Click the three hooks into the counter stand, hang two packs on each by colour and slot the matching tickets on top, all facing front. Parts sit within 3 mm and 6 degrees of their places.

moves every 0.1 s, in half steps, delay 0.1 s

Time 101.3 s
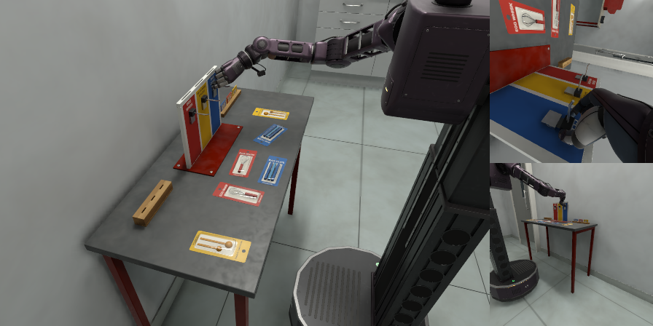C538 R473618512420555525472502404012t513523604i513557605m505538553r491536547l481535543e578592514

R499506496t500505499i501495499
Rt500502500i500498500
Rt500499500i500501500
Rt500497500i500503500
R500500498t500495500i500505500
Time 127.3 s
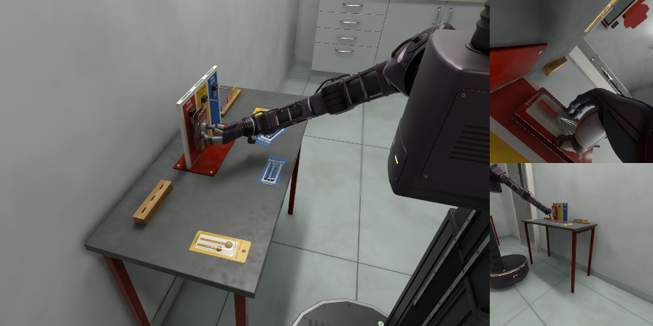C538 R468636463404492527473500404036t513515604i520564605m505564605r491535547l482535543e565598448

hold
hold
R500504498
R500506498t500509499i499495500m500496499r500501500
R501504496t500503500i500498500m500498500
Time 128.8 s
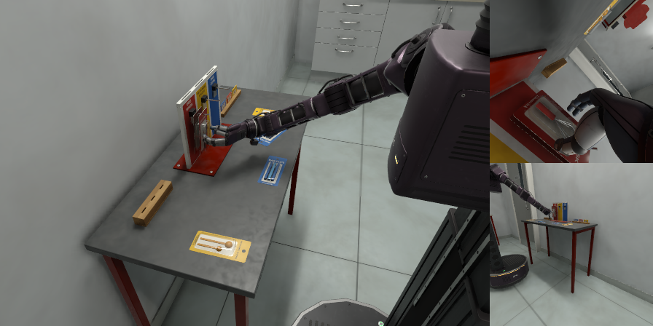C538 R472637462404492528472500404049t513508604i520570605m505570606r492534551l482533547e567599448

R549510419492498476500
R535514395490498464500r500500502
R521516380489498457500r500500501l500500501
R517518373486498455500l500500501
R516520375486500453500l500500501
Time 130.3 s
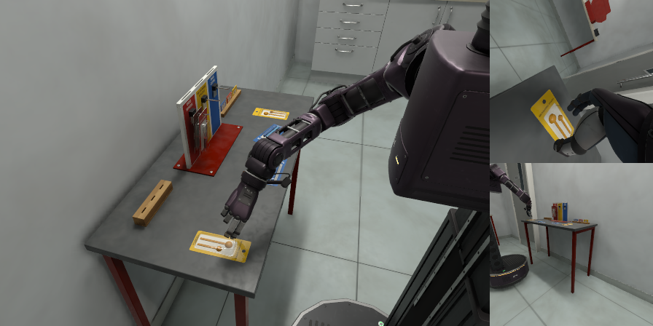C538 R491654380466594509473500404050t513508604i520570605m505571606r492534556l482533550e563604442

R433502486485500449500
R451500489488502463500
R475500493493500481500
hold
hold
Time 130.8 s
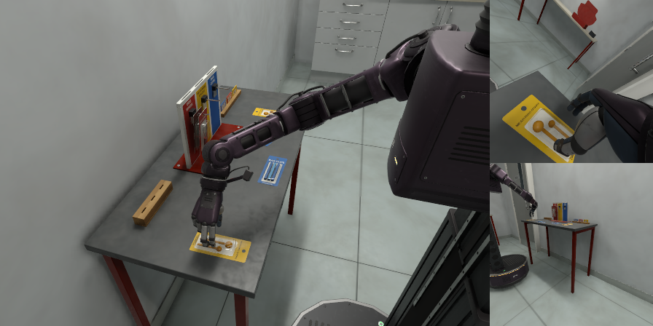C538 R479655376500600500474500403050t513508604i520570605m505571606r492534556l482533550e540599430

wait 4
R502500498
hold
hold
hold
Re497494504
Re490478512
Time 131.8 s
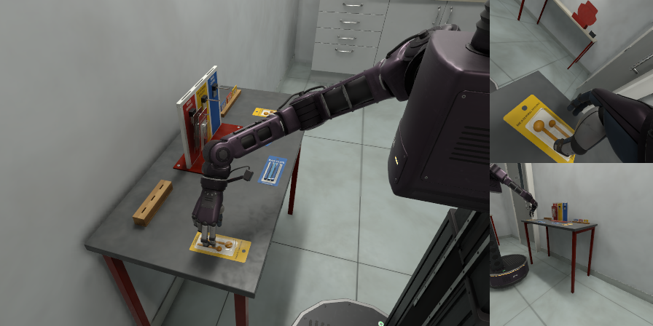C538 R479655377500600500474500404050t513508604i520570605m505571606r492534556l482533550e540599430

Re483464517
Re481460517
Re479460515
Re479460513
Re484470507
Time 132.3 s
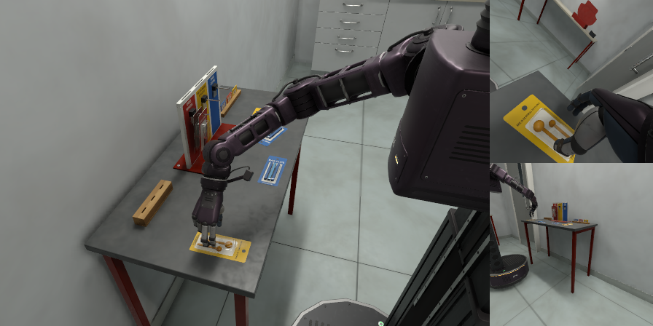C538 R479655376500600500474500404050t513508604i520570605m505571606r492534556l482533550e536591433

hold
hold
hold
R502516498
R502532498500502500500
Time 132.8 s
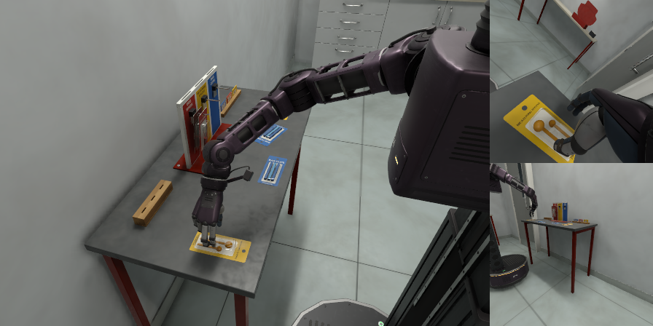C538 R479655377500600500474500404050t513508604i520570605m505571606r492534556l482533550e534587434

R502536498
R500532498t500505500i500495500m500495500
R501526496
R503522496t500505500i500495500m500495500
R502512498t500504500i500495500m500494500
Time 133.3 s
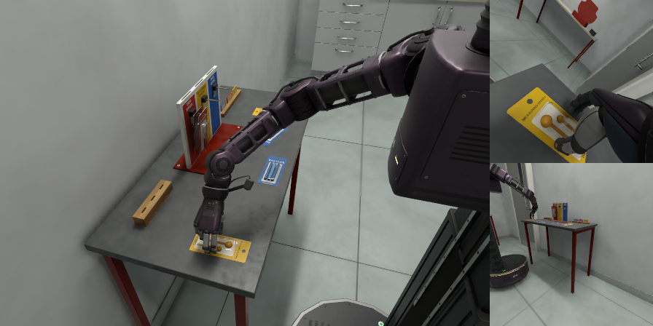C538 R479663377500600500473500404044t513511604i520567605m505567606r492534556l482533550e535592430

Rt500504500i500495500m500494500
R500500498t499500500i500499500m500499500
Rt500506500i500499500m500499499r500500499
Rt500511498i499497499m500497498r500500497l500500498
Rt501513498i499495499m500495498l501500498
hold
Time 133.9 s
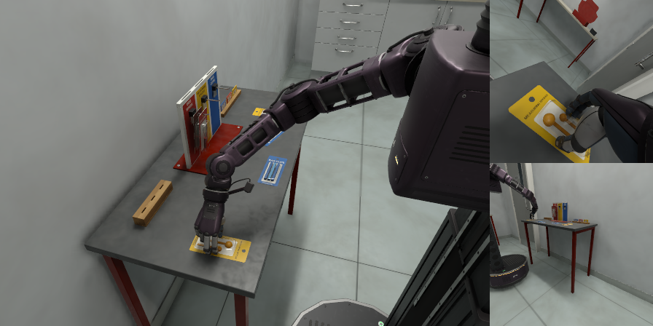C538 R480665377500600500473500404038t513513605i520564606m505564605r492534555l482533550e535593430

Rt501512498i500493499m500493499r500500498l501500498
R502496498r500500498
R502476500498504498500r500500498l500500498e497482516
R505456509497510495500i499493499r500500498l500500498
R511450528492526490500
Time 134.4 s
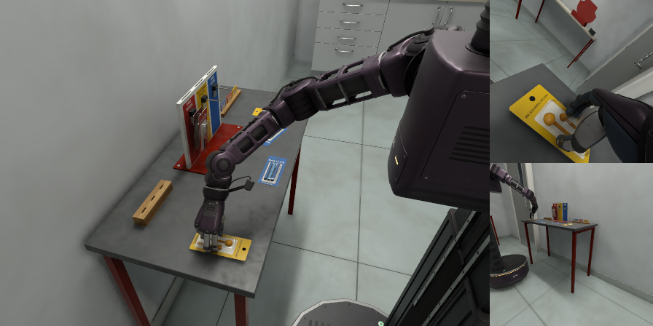C538 R480662377501600499471499404037t513514604i520564605m505564605r492534551l482533546e535592431

R520454546485544483500r500500498l500500498
R526458559479554480500
R528462562479556480500
R526466561479556480500r500501499l500501499e559476555
R524468561477556480500e560474551
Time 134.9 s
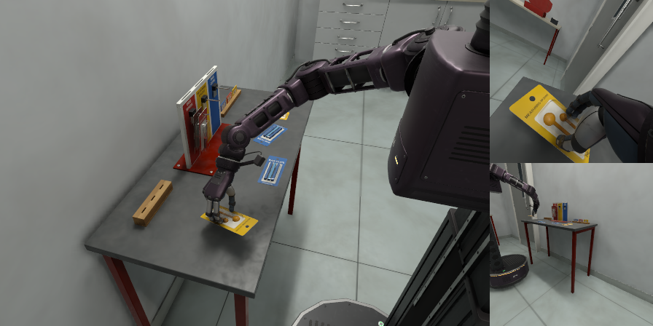C538 R486650391512597481433494426037t513514604i520563605m505563605r492533549l482533544e546585446

R523470563475556483500
R523474565474558487500
R521476567473558491500r499501499l500501499
R521478567473556493500
R519478566470556497500
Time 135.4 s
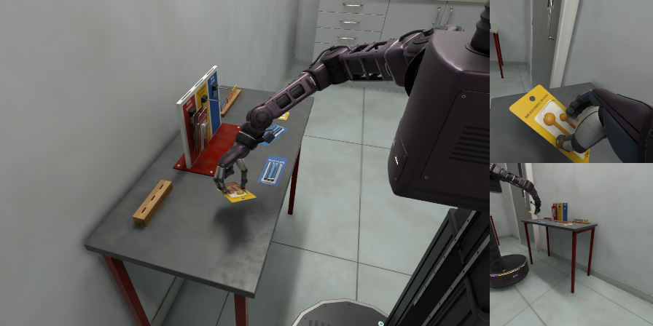C538 R491643408506588453404492472037t513514604i520563605m505563605r492535548l482535543e564580458

R517482566469556501500
R514484568471556503500
R513486565471556505500
R511488563470556509500
R509490565472556509500
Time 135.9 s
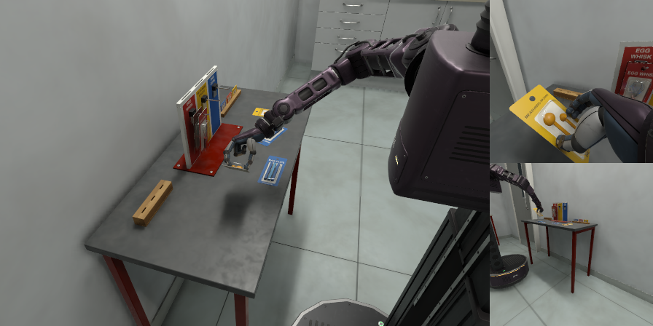C538 R494638426475571434404490526037t513514604i520563605m505563605r491535547l482535543e582578463

R509490565474556512500
R507492564475556514500
R505494564475556516500
R501496565476558518500e535542472
R499498565480558521500e526548468
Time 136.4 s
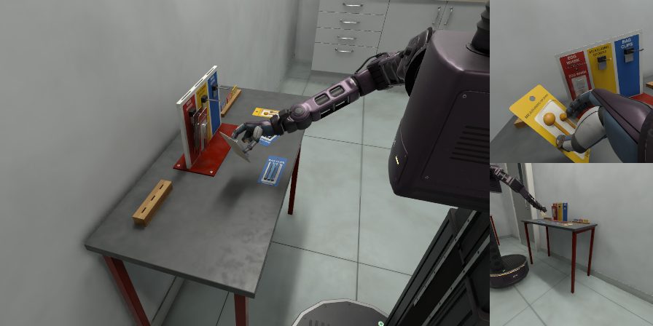C538 R494635442439552441427492568037t513514604i520563605m505563605r491535547l482535543e597585459

R497502564482558523500
R493504564486558524500
R489506563489558527500
R485510562493558529500
R481510562495556530500
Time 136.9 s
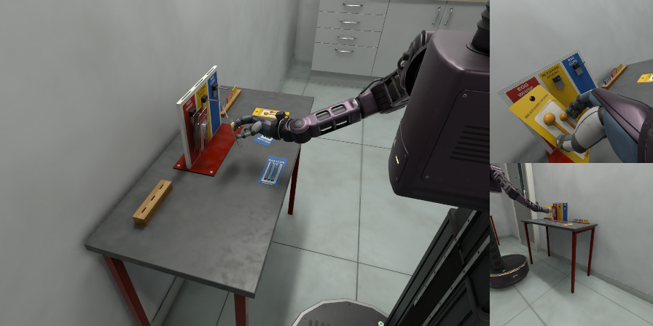C538 R492635464405526481479495598037t513514604i520563605m505563605r491535547l482535543e600599450

R477510561495556530500
R477510559495556530500
R480508545498546524500
R483504529499532516500
R487500514498518510500
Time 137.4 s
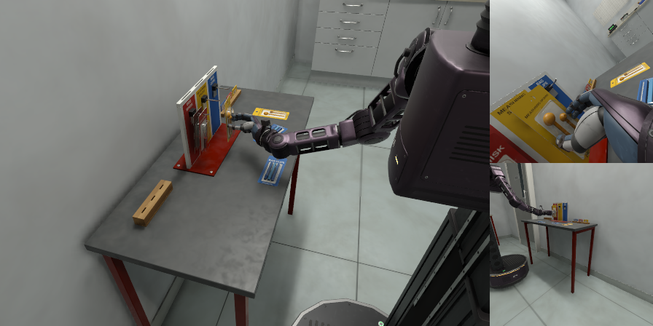C538 R488637481403503526526499597037t513514604i520563605m505563605r491535547l482535543e586615435

hold
hold
hold
hold
hold
R497498495
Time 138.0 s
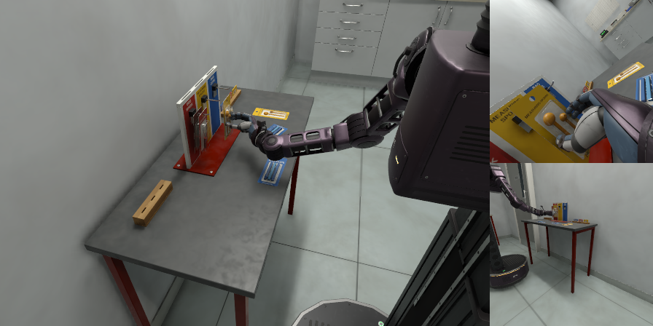C538 R487637483405500531531501595037t513514604i520563605m505563605r491535547l482535543e581616432

hold
R498498498
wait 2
R485498503500502498500
R470500509500504498500
R462504509500504500500
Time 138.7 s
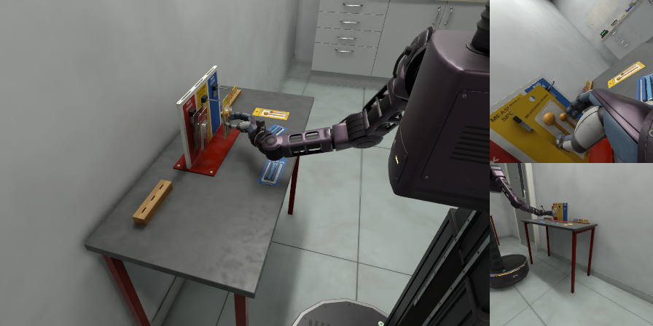C538 R486637483405500531531501595037t513514604i520563605m505563605r491535547l482535543e579616432

R464506508501502504500
R466504508503500507500
R464504510503500507500
R464502510501500504500
R468502509502500502500
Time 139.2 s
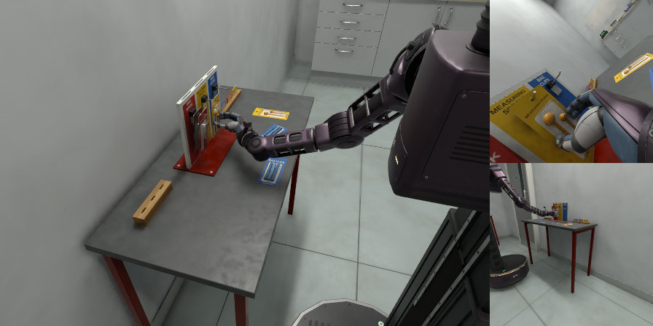C538 R476638486406496533533500594037t513514604i520563605m505563605r491535547l482535543e565614430

R479500504500500502500
hold
hold
hold
hold
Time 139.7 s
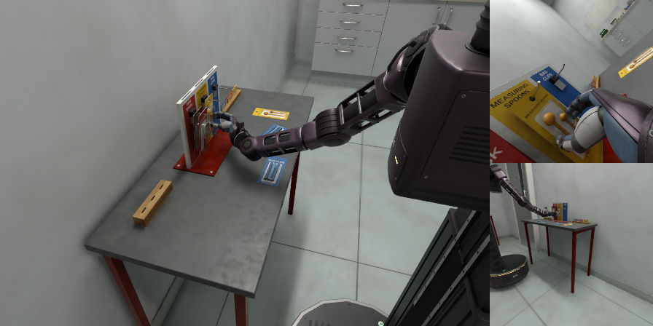C538 R471639487406495533533501595037t513514604i520563605m505563605r491535547l482535543e558612429

hold
R504498499
hold
hold
hold
R498502498
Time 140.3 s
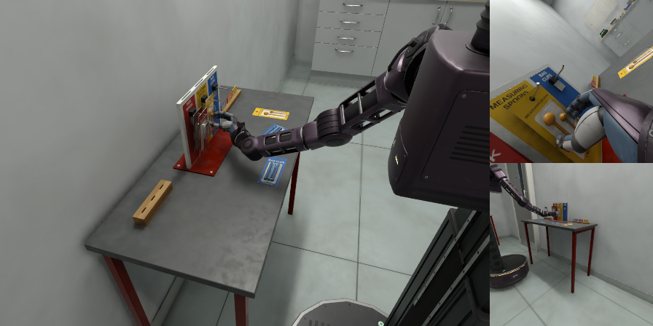C538 R471639487406495533533501594037t513514604i520563605m505563605r491535547l482535543e559612429

R498506498t501509499i500495500m500495499r500501500
Rt500503500i500498500m500498500
Rt500499500i500501500m500501500r500499500
Rt499497500i500503500m500503500r500499500
Rt499497500i500504500m500504500
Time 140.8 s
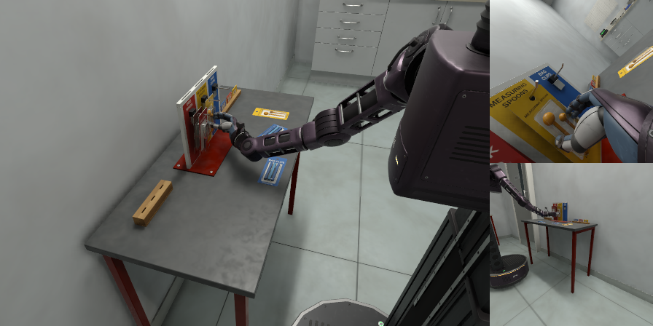C538 R471639487406495533533501595040t514512605i520564606m505564606r491535547l482535543e557612429

hold
Rt500499500m500502500r500500502l500499502
Rr500499503
R505498497t500498500i500503500m500503500r500499506l501498505
R522496492l500500503
R543494485l500500502e563518511
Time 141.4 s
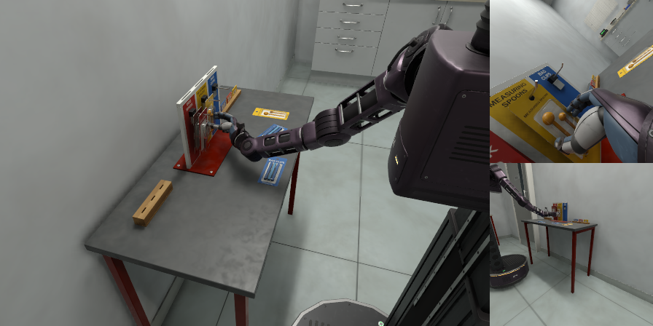C538 R471640487406495533533501595046t513510605i520568606m505568606r491534550l482534545e558612429

R563496479r500500502l500500501e583520513
R572494474r500500502l500500501e592518510
R576480471l500500501e598512509
R576462473l500500501e597502513
R572450474l501500501e593492515
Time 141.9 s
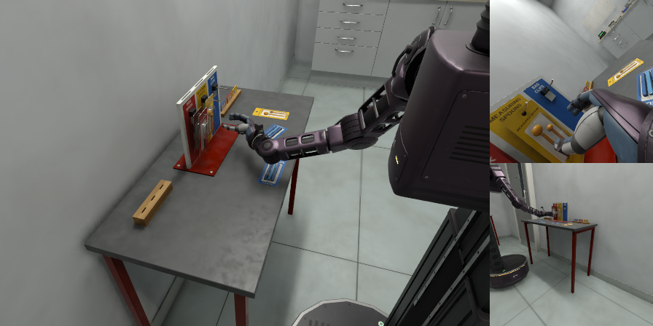C538 R487638482406495533533501594050t513508605i520570606m505570606r491534555l481534548e579617431

R565448477e580486516
R550456481l501500501
R535468486
R518482493
Rl500499501
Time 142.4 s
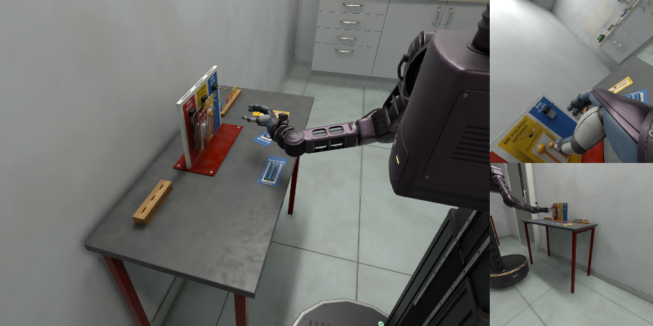C538 R503627477406495533533501594050t513508605i520570606m505570606r491534555l482533549e599614435

R498498498
hold
hold
R495492495504496501500
R484478489508486501500
R470458476513472504500
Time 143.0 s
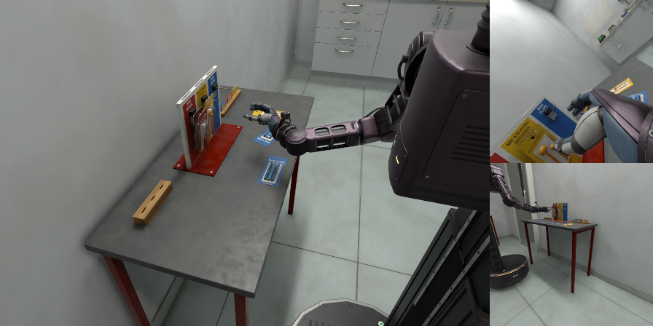C538 R503626477406495532532501595050t513508605i520570606m505570606r491534555l482533550e600613435

R456440460522456504500e505474529
R450430440528442501500e508466536
R450430416534432494500e510456546
R458440395540422483500e511444553
R472462381544416471500e513434555
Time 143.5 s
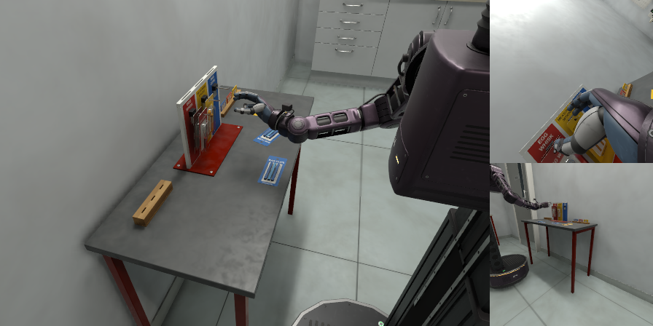C538 R492610463401492488490480598050t513508605i520570606m505571606r491534555l482533550e601606444

R495492379548418458500e510424557
R519522392553426444500e510416557
R543546416559436433500e509410552
R561562452562452428500e506406546
R573564491566466428500e503404541
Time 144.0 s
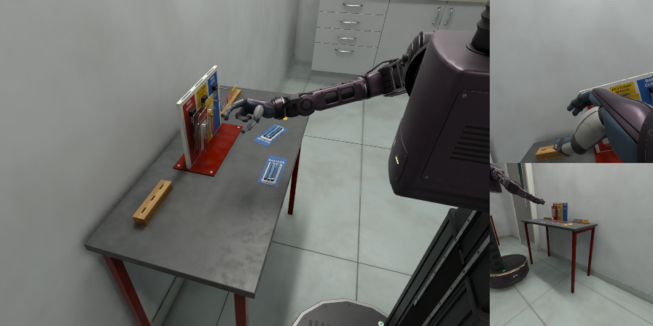C538 R494613434438546437422466552050t513508605i520570606m505571606r491534555l482533550e604587457

R577554526566482435500e500404535
R574538550565492443500e499412526
R566520565561502452500e499424518
R554504564553506463500
R541494556543508475500
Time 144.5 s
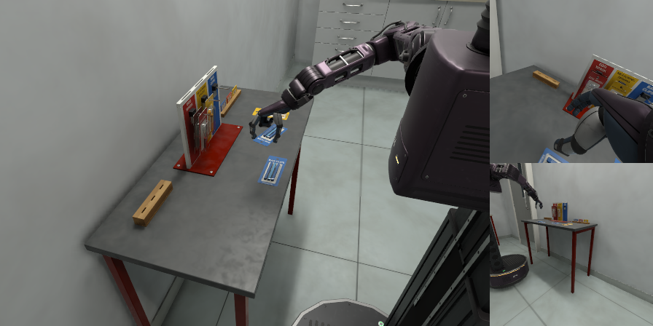C538 R515627443487596474404495528050t513508605i520570606m505571606r491534555l482533550e605565465

R529490544533506484500
R516492525520504489500
R506496509
R500500500502500498500
hold
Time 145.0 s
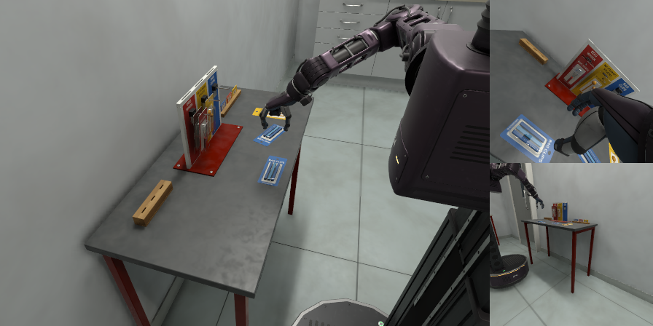C538 R522625454500600500405500532050t513508605i520570606m505571606r491534555l482533550e605557466

R498500498
R498500498
R498518498
R498542498
R498570498
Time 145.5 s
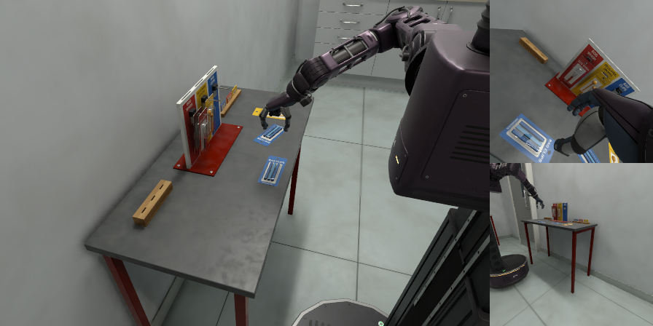C538 R522626454500600500405500532050t513508605i520570606m505571606r491534555l482533550e605559465

R498590498
R500596498
R500588498
R498568498
R498546498
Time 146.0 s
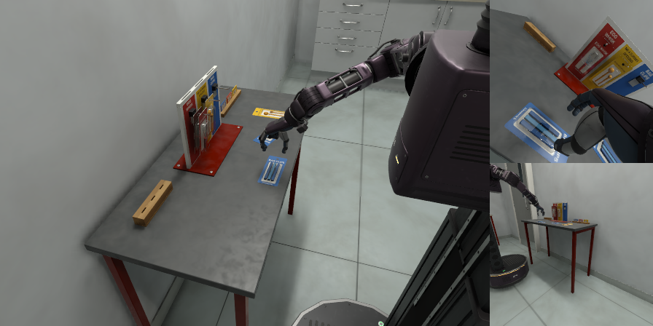C538 R522649454501600500405501532050t513508605i520570606m505571606r491534555l482533550e605579461

R498522498
hold
R500500498
hold
R500500500
R498514500
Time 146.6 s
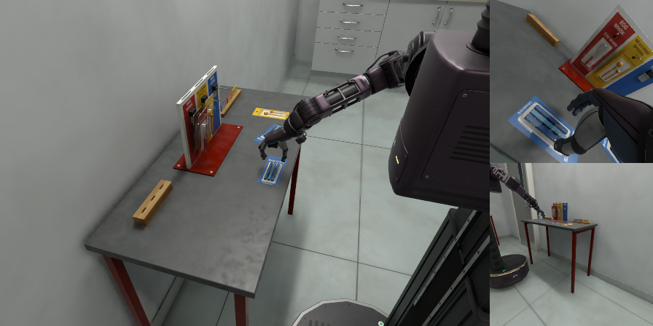C538 R522655454501600500405501532050t513508605i520570606m505571606r491534555l482533550e605584458

R498530498
R498536498
R498534498502500502500t500505500i500496500m500495500
R498526498
R500522498500500500500i500496500m500494500
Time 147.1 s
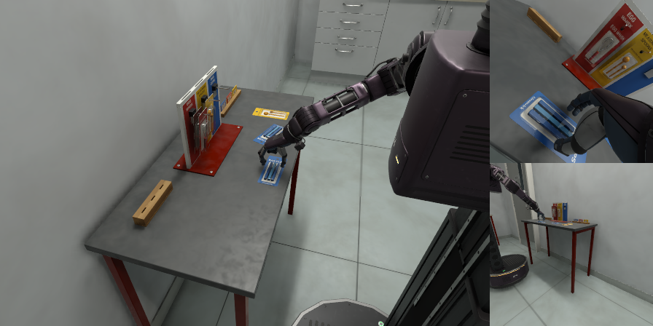C538 R522661454500600500405500532050t513508605i520570606m505570606r491534555l482533550e604589456

R500514498t500504500i500494500m500494500
Rt500504500m500494500
Rt500499500i500494500m500499500
Rt500503499i499498499m500498499
Rt500509499i499497499m500496498r500500499l500501499
R500500498t501514498i499496499m500494498r500500497l501500498
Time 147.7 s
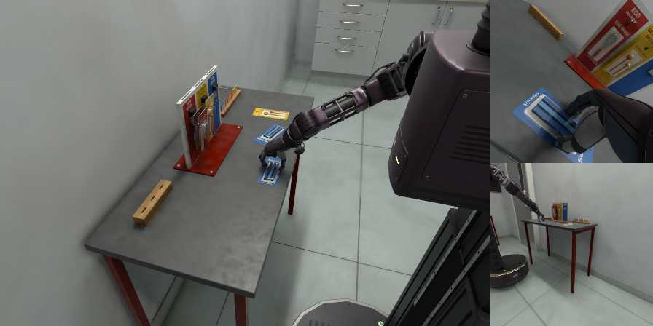C538 R522665454500600500405500532039t513511604i520563605m505563605r491534555l482533550e604591455

Ri500495499
Rt501513498i500494499m500494499l501500498
Rr500500498l501500498
Rr500500498
R498500500r500500498l500500498
R496500499
Rr500500498l500500498
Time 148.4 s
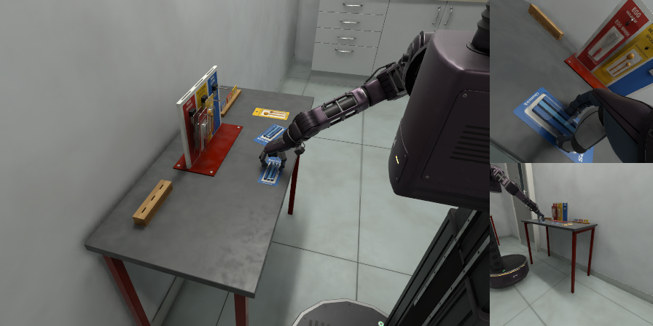C538 R522665454500600500405500532037t513513604i520563605m506563605r492533551l483533546e604591455

hold
hold
R500482498r500501498l500501499
R500462498
R500442500
